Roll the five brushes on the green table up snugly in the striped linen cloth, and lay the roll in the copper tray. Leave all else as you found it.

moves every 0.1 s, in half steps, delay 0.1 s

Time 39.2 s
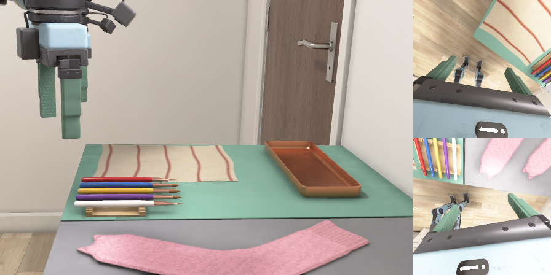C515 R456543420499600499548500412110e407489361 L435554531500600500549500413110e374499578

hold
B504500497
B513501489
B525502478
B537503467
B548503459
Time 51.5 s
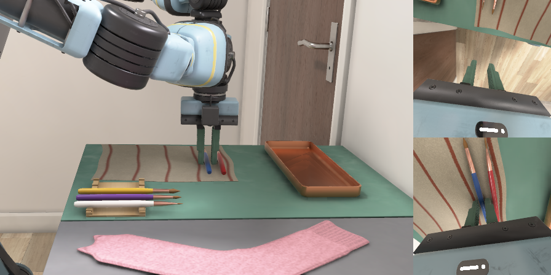C515 R505582513500600500600500506015e475519442 L503555567500600500401500490026e449495622

R455444442501552502504
R444460421501564502500
R437482412501568502500
R433496409500568500500
R433500409498566501500
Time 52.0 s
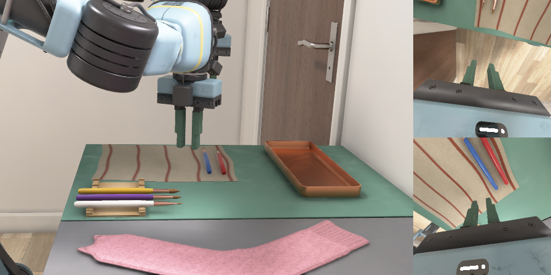C515 R493571497500600500592500462019e472518423 L503555567500600500401500490026e449495622

R433502409499566503500
R433502409501568502500e445502407
R433504409501568502500
R436508414499566503500
R450512432499566503500
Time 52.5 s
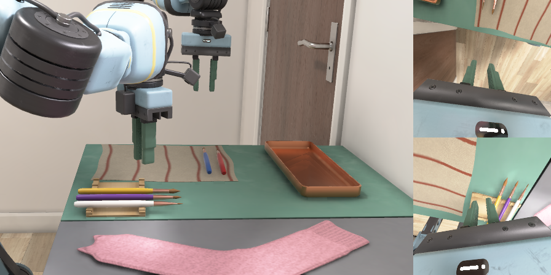C515 R475571472501600500552500415019e458520397 L503555567500600500401500490026e449495622

R468514454500562500500
R484510479500538500500
hold
R500500500
hold
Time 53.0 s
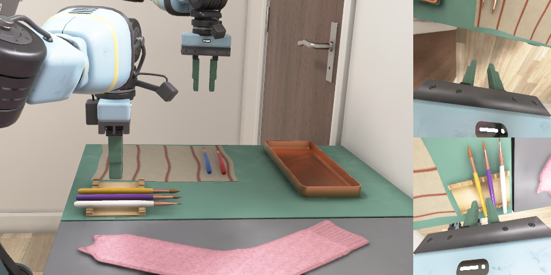C515 R467573462500600500513500401019e448520387 L503555567500600500401500490026e449495622

R500504500
R498520501
R496534502
R496536502
R500530500500500500488
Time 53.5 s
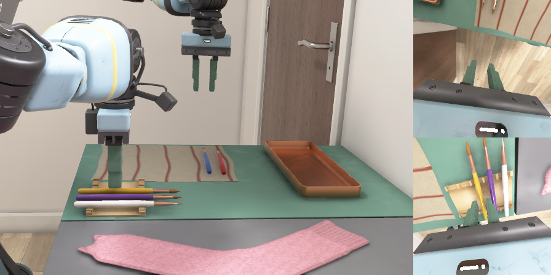C515 R467578462500600500513500401019e447521387 L503555567500600500401500490026e449495622

R500518500
hold
hold
R500500500
R500486500
R503470505500496500500
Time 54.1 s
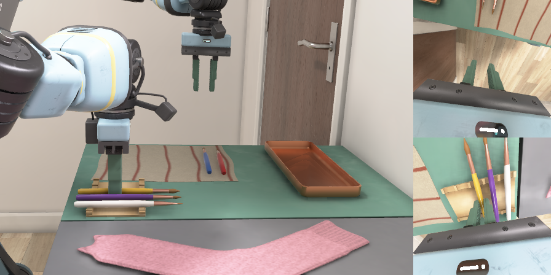C515 R467581462500600500513500401010e446523388 L503555567500600500401500490026e449495622

R522464536500472500500e539488531
R543466568500448500500
R555478586500436500500
R557492590500434500500
R556498588499434498500
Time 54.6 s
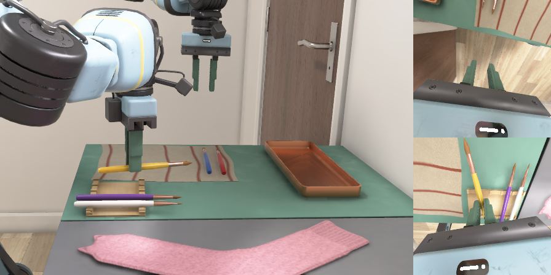C515 R473574472500600500538500408010e458522399 L503555567500600500401500490026e449495622

R556498588499434498500
R557498590500434500500
R557502590502434499500
R557510585501434497500
R552520579501434497500
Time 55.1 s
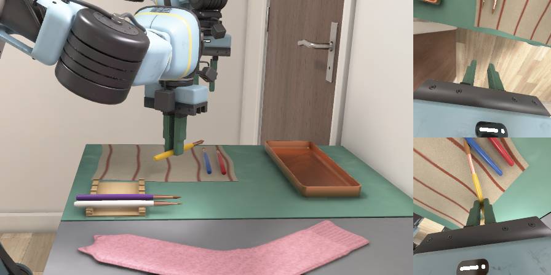C515 R490574498499600500588500453010e471520424 L503555567500600500401500490026e449495622

R538528559502434499500
R523532535500438500500e508494541
R510532515499462498500e504498520
R505528504501486497510
R500518500502498499505
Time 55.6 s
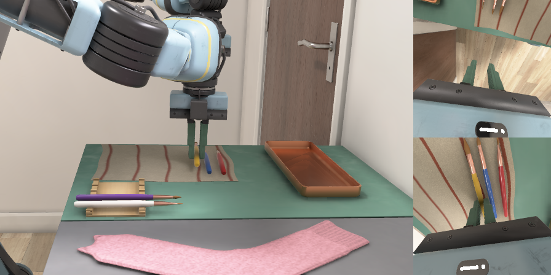C515 R499581512500600499600500505010e475518440 L503555567500600500401500490026e449495622

hold
hold
hold
hold
R500484500
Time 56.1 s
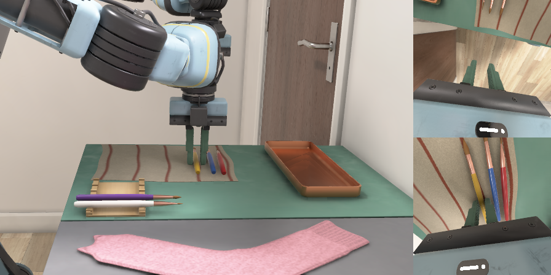C515 R499583512500600500600500506015e474519440 L503555567500600500401500490026e449495622

R497466495500504500500
R482448467500528500500
R465442435500552500504
R454460411501564502500
R447484401501566502500
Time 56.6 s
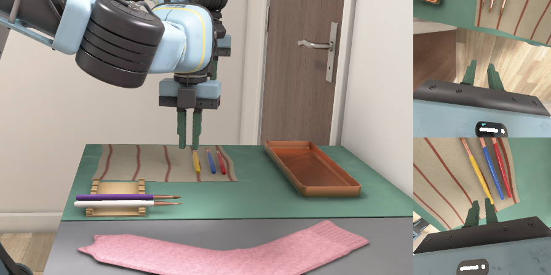C515 R494572503501600500598499480019e474517431 L503555567500600500401500490026e449495622

R445498398499568503500
R445500398498568501500e452502399
R445502398500566500500e445496398
R445500398501566502500
R444504396499566503500
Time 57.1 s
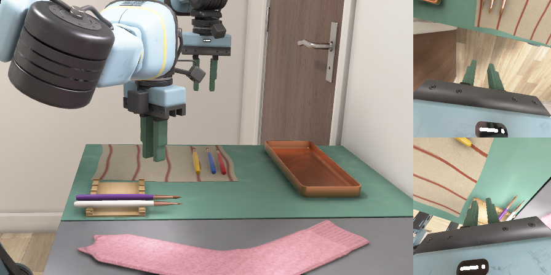C515 R479571475501600500568500426019e463518403 L503555567500600500401500490026e449495622

R448506403498566501500
R459512424500566500500
R473514449501562502500
R486510474501538502500
R496504493500514500500
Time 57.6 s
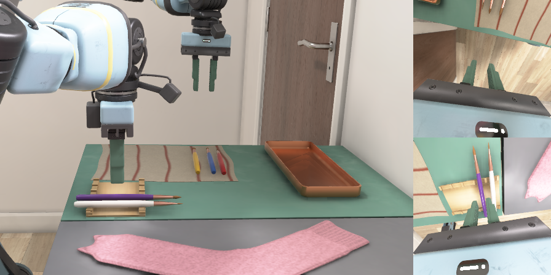C515 R468573455500600500515500401019e445516382 L502555567500600500401500490026e449495622

hold
hold
R498518501
R496536502
R496538502
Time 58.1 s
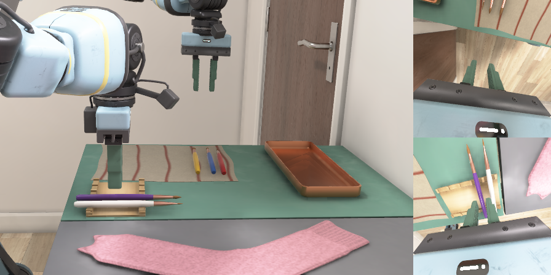C515 R468576455500600500512500401019e443516382 L503555567500600500401500490026e449495622

R499530503500500500488
R500518500
R500506500
hold
R500500500
R500486500
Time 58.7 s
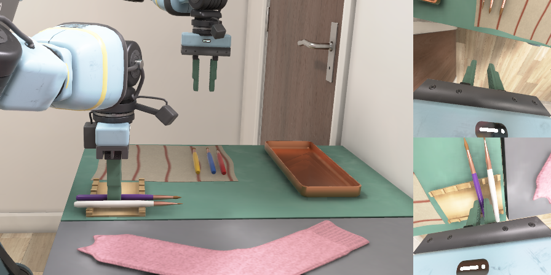C515 R468581455500600500512500401010e443519382 L503555567500600500401500490026e449495622

R504472507500496500500e513486502
R519464540500472500500
R535466577500448500500
R543478597500436500500
R547490600500434500500
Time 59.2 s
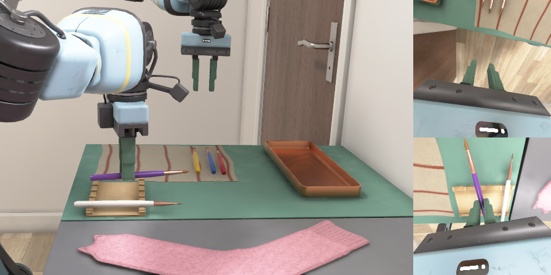C515 R473574466500600500538500407010e451519389 L503555567500600500401500490026e449495622

R544498599500434500500
R544500599499434498500
R545500601499434498500e555490598
R545500601500434500500
R546510598500432500500
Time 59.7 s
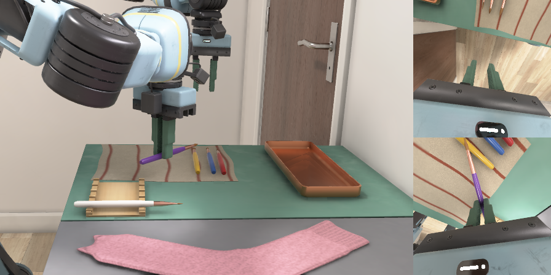C515 R485574493500600499585500447010e468520415 L503555567500600500401500490026e449495622

R542520591502432499500
R532528567502434499500
R519532540501438497500
R509532518501462497500
R502528504502486499505
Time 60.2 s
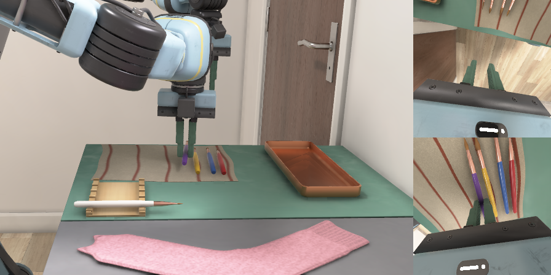C515 R494580512500600500600500504010e474519437 L503555567500600500401500490026e449495622

R499518498
hold
hold
hold
R500484500
